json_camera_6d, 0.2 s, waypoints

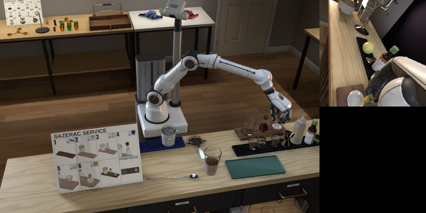R 701 75 1975, 0 82 58, 86 30 -42, 15, tips 22 45 177, 34 82 178, 8 82 177, -15 61 79, -31 59 72. Base. Camera 1305, 0 -82 -58
{"arm": {"position": [0.701, 0.075, 1.975], "rotation": [0.513, -0.495, 0.701, 0.858, 0.300, -0.416], "gripper": 0.015, "thumb": [0.022, 0.045, 0.177], "index": [0.034, 0.082, 0.178], "middle": [0.008, 0.082, 0.177], "ring": [-0.015, 0.061, 0.079], "little": [-0.031, 0.059, 0.072]}, "base": [0.000, 0.000, 0.000]}

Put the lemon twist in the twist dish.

{"arm": {"position": [0.705, 0.078, 1.983], "rotation": [0.513, -0.495, 0.701, 0.858, 0.300, -0.417], "gripper": 0.000, "thumb": [0.023, 0.056, 0.175], "index": [0.032, 0.075, 0.176], "middle": [0.008, 0.078, 0.176], "ring": [-0.015, 0.062, 0.079], "little": [-0.030, 0.059, 0.072]}, "base": [0.000, 0.000, 0.000]}
